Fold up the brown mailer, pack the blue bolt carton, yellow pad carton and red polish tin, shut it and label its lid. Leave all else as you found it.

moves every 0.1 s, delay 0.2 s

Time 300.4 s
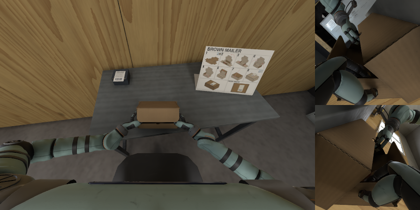C557 R527629324487508599403480489000t513535603i517545604m503548605e603610231 L472629324512509599402519510019t513476603i518446605m503443605e383592263 E500553

Li500498501
L499498497
L498498487
L496498475
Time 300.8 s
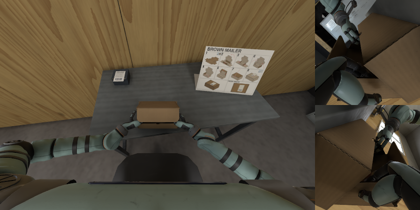C557 R527629324487508599403480489000t513535603i517545604m503548605e603610231 L472629324512509599402519510030t513482604i518439605m503439605e382591263 E500553

L494498470
L494498470t500503500i500497499m500497500
L491497474498500500500t500508500i500491499m500491500
L486496479495500501500t500514500i500486500m500486500
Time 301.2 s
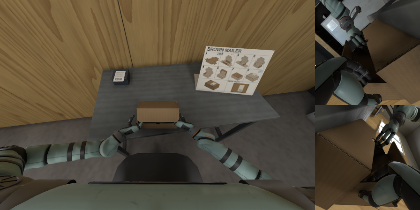C557 R527629324487508599403480489000t513535603i517545604m503548605e603610231 L470628314512509599402519510030t513482604i518439606m503439605e379591256 E500553

L477494489490499502500t500517500i500483500m500483500
Rt504515493 L468491498485499503500t500515501i500487501m500484500
L468489502483500504500t500511500i500492500e479453500
L472487503483499504500i500495500e484452503
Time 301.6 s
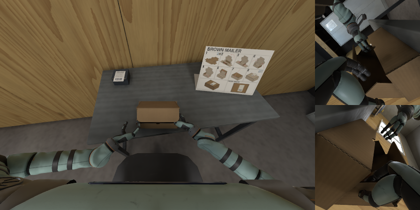C557 R527629324487508599403480489000t513535603i517545604m503548605e603610231 L461627307511521597402517507062t513497604i518423605m503423605e371579252 E500553

L479484506483498503500
L486481509482498502500
L493479511482498501500t500501500
L498476513482498501500
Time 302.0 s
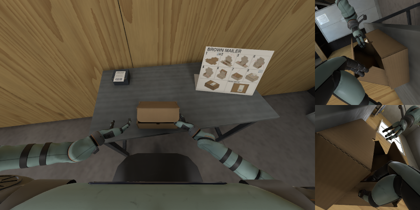C556 R527630324487508599403481489000t514536603i517546604m503548605e603610231 L450623309508547588401513502077t513505604i518415605m503416605e366560253 E500553

L499476514482497502500
L500477513482497501500
L504478512483496500500
L507479511484493500500
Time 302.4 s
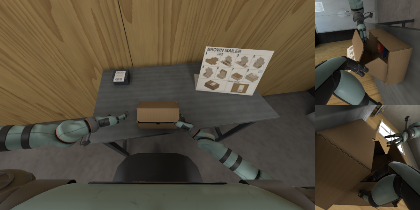C556 R527629324487508599403480489000t514536603i517546604m503548605e603610231 L449614314503569572401510495078t513506604i518415605m503416605e367544260 E500553

L510481509485490499500
L513483508487488498500
L515484508487487498500
L516485508487487498500
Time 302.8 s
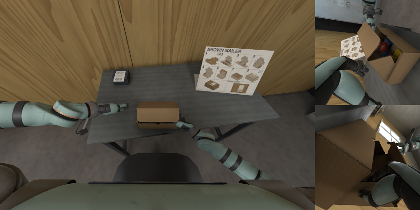C556 R527629324487508599403480489000t514536603i517546604m503548605e603610231 L452606318497584554402509481078t513506605i518415605m503415605e371535269 E500553

L517485508487487498500
L517485507488487498500
L517486507488487498500e519486523
L518488506488486498500
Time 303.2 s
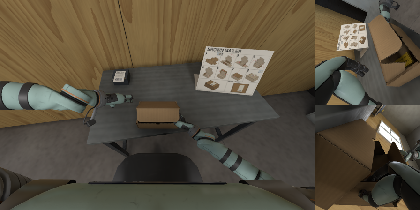C556 R527630324487508599403480489000t514536603i517546604m503548605e603610231 L459600322491593535408506460078t513506605i518415605m503415605e377531279 E500553

L522492503491485498500
L526496499495484497500
L530501496497483497500
L533505493498483497500
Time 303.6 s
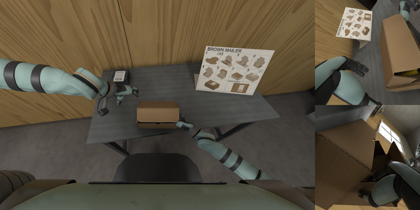C557 R527629323487508599403481489000t514536603i517546604m503548605e603610231 L468596323488598517420501440078t513506605i518415605m503415605e387527290 E500553

L534506492499483497500
L534506492500482497500
L535507492500482497500
L533508492500483497500
